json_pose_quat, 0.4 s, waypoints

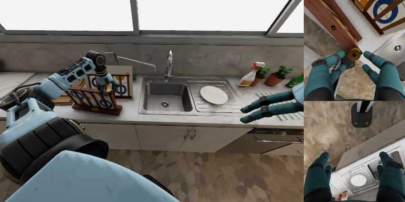R 380 -157 1403, 0 0 -100, 0 100 0, 112, tips 19 -66 131, 19 66 131, -19 66 131, -19 -66 131. L 395 535 1164, 0 0 -100, 95 -30 1, 42, tips 18 28 131, 19 -29 132, -19 -28 131, -19 28 131. Base. Head 32 49. Camera 120 43 1629, 56 34 -75, 52 -85 0
{"right": {"position": [0.380, -0.157, 1.403], "rotation": [0.001, 0.000, -1.000, 0.000], "gripper": 0.112, "thumb": [0.019, -0.066, 0.131], "index": [0.019, 0.066, 0.131], "middle": [-0.019, 0.066, 0.131], "ring": [-0.019, -0.066, 0.131]}, "left": {"position": [0.395, 0.535, 1.164], "rotation": [0.003, 0.807, 0.590, 0.001], "gripper": 0.042, "thumb": [0.018, 0.028, 0.131], "index": [0.019, -0.029, 0.132], "middle": [-0.019, -0.028, 0.131], "ring": [-0.019, 0.028, 0.131]}, "base": [0.000, 0.000, 0.000], "head": [0.550, 0.849]}

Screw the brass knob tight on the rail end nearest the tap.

{"right": {"position": [0.381, -0.157, 1.403], "rotation": [0.000, 0.000, -1.000, 0.000]}, "left": {"position": [0.393, 0.536, 1.164], "rotation": [0.003, 0.819, 0.574, 0.000], "gripper": 0.010, "thumb": [0.018, 0.017, 0.130], "index": [0.019, -0.018, 0.131], "middle": [-0.019, -0.015, 0.131], "ring": [-0.019, 0.016, 0.131]}}
